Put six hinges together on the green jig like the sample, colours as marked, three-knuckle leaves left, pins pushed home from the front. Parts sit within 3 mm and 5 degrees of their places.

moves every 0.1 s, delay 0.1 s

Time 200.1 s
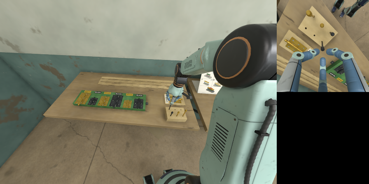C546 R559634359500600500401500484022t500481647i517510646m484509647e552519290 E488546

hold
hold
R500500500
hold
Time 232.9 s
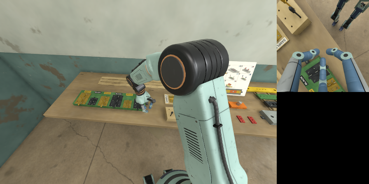C546 R522641348523597488405520478021t500481647i516509647m484509646e535523293 E488546

R564494494509520513500
R565495494510517510500
R562497495507512506500
R555499496504506503500
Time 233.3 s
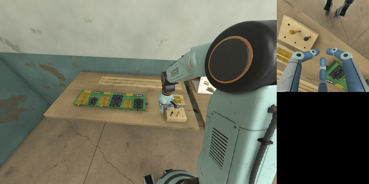C546 R549639346502600498400502506021t500481647i516509647m484509646e549516284 E488546

R546502497
R536504497
R524504498
R514503499
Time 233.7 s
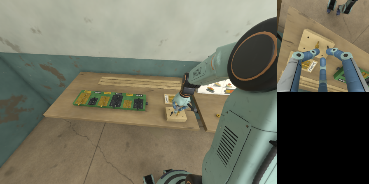C546 R568640345499600500400499510021t500481647i516509647m484509646e555516284 E488546

R506502499
hold
R500500500
hold
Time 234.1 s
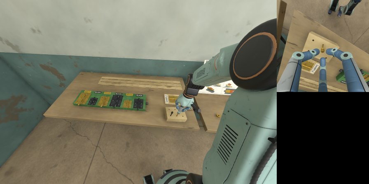C546 R571640345500600500400500510021t500481647i516509647m484509646e556516285 E488546

R500500500
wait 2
R500505501
R500510503
R500513502
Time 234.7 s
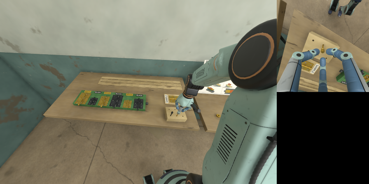C546 R570642345500600500400500510021t500481647i516509647m484509646e556517286 E488546

R500512501t500505500i495497500m504498500
R500509500
R500506500t500505500i495497500m504498500
R500503500t500505500i495497500m504498500
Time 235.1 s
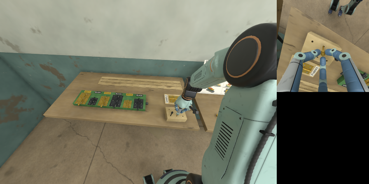C546 R570646345500600500400500510013t500486647i512507647m487508646e556519289 E488546

R500501500t500505500i495497500m504498500
Rt500500499i499500499m504497500
Rt500505497i493496496m505497497
Rt500513493i483490489m515491490
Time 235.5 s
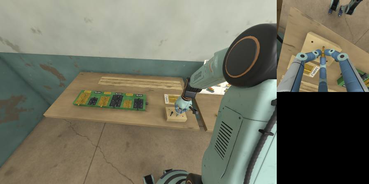C546 R570647345500600500400500510010t500487647i511506647m489506647e556519289 E488546

Rt500517491i479488486m518490487
R500499500
R500497500t500515492
R500494500
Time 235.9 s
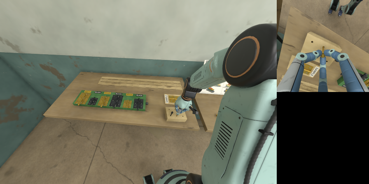C546 R570646345500600500400500510007t500489646i510506647m490506646e556519289 E488546

R500491500
R500486500
R500481500
R500477500
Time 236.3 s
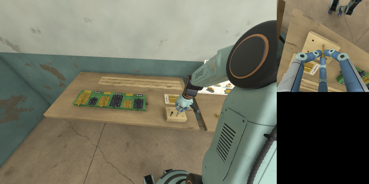C546 R570640345500600500400500510007t500489646i510506647m490506646e556517285 E488546

R500478500
R500485500
hold
hold
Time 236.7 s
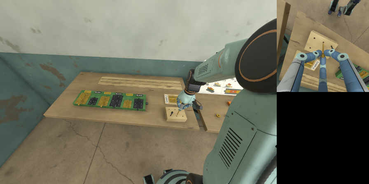C546 R570634345500600500400500510007t500489646i510506647m490506646e555515281 E488546

hold
hold
R499497496
R497493490499500500500
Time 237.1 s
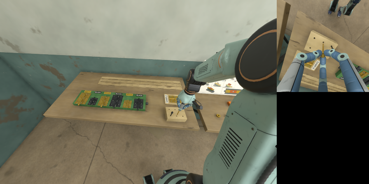C546 R570634344500600500400500510007t500489646i510506647m490506646e555514280 E488546

R491488483494498498500
R482486477488495495500
R468491478482491490500t500515492i480487486m519489487
R455498482478488484500t500517490i477486483m521488485
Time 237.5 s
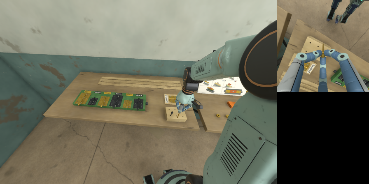C546 R563629336509598485400509502007t500489646i510506647m490506646e551513278 E488546

R443508488476484475500t500519489i475485481m523487483
R437516493478479467500t500520488i474484480m524486482
R436519495486475462500
R438519494495471461500i474485480
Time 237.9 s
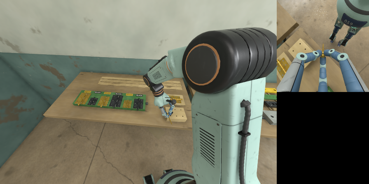C546 R539633331558575468419548466006t500489646i510505646m490506646e530526294 E488546

R442519493505467463500
R447519492513464467500
R451517492519462474500
R452517492522459481500
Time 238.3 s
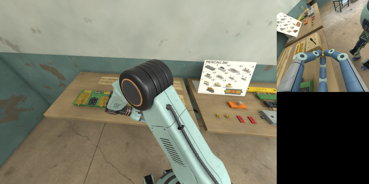C546 R517640329591537518477583450006t500489646i510505646m490506646e497543293 E488546

R454516492523458489500
R455516493523456495500
R455516494522455501500
R454519495520454506500
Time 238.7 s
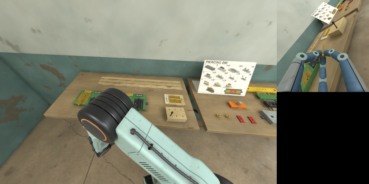C546 R495646328561511579510597479006t500489646i510505646m490506646e478555279 E488546

R453523496516456511500
R455528498511461512500
R465530500506476508500
R477530501502491503500
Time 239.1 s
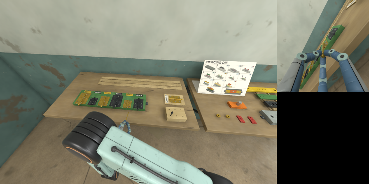C546 R475657327511500599501600500006t500489646i510505646m490506646e468571275 E488546

R488524502
R496516502
R500507502t500518490i477486483m522488484
Rt500514493i481489488m517490489
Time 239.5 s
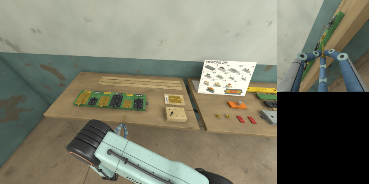C546 R472665328510500599500600500006t500489646i510505646m490506646e466579275 E488546

hold
hold
hold
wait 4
R502499505
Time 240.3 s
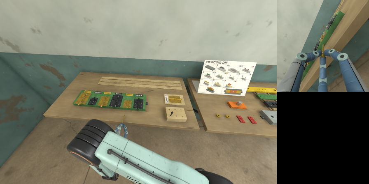C546 R472665328510500599500600500007t500489646i510506647m490506646e466578275 E488546

R503497511
R505495517
R506494520
R506494520
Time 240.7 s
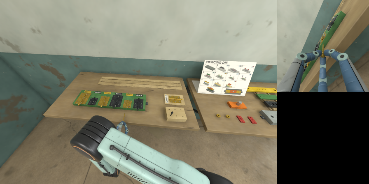C546 R473663333510500599500600500007t500489646i510506647m490506646e469577281 E488546

R505495517
R503497513
R501499510
R500500508
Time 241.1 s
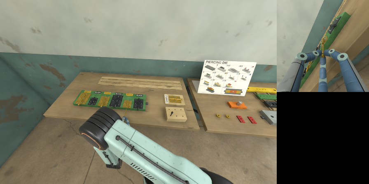C546 R475662340510500599500600500007t500489646i510506647m490506646e472575286 E488546

R500500506
R499501505
R499501505
R499501505
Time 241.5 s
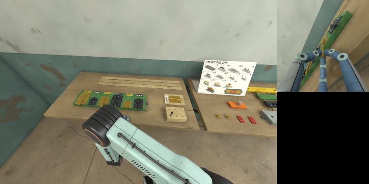C546 R475662343510500599500600500007t500489646i510506647m490506646e473575287 E488546

R500500504
R500500503
R500500502
hold
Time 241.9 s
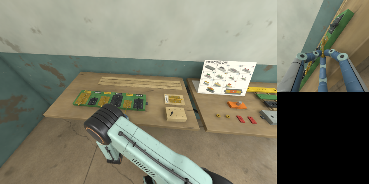C546 R474662344510500600500600500007t500489646i510506647m490506646e474575288 E488546

hold
R501500503
R502500506
R502500510496500500500
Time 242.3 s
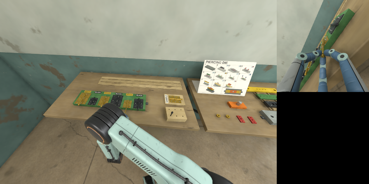C546 R475662346510500599500600500007t500489646i510506647m490506646e474576289 E488546

R501500513491500501500
R502499518487500502500
R502499520485500502500
R502499521488500501500
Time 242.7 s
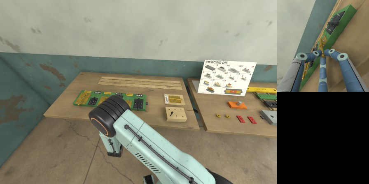C546 R476662353510517598498599483007t500489646i510506647m490506646e480566293 E488546

R502499520493500500500
R502500517
R502501514t500516491i478486484m520488485
R501501510t500514492i479487485m519488486
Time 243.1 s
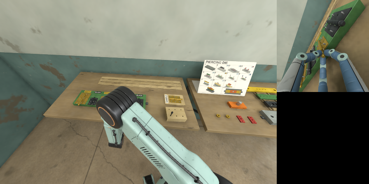C546 R476662360510522597498597478007t500489646i510506647m490507646e485562297 E488546

R501501507t500516491i477486483m522487484
R501501505t500518490i475485480m524486482
R500501504t500519489i474484480m525485481
R500501504
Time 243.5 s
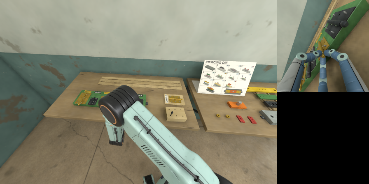C546 R476662362510523597498597478006t500490645i510506647m490507646e485563298 E488546

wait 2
R500501503t500510495i486491491m513492491
R500501501t500500501i499500500m501500500
Rt500498500i502501500m498501500
Rt500496500i503502500m497502500
Rt500494499i506504499m495502499
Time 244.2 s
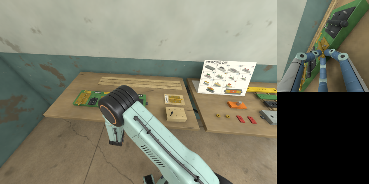C546 R476662361510523597498597477011t500487646i511506647m488508646e485562297 E488546

Rt500493500i507504500m495503500
R500500500t500496500i507504500m494503500
R500500498t500499501i506503501m495502501
R499499494i502501501m497501501
